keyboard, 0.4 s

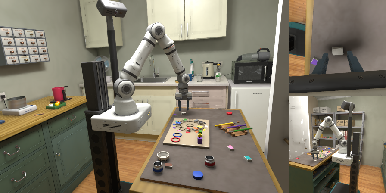R 255 431 1292, 0 100 0, 100 0 -3, 46. Base. Camera 486, -2 24 97, 100 7 0

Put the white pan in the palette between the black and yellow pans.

> f6
